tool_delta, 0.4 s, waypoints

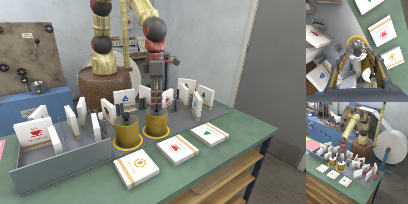R 12 306 646, 1 100 0, 8 0 -100, 65. Base. Camera 456, 0 43 90, 100 -1 0

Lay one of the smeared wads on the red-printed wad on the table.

R416477480513524474540 B500500500
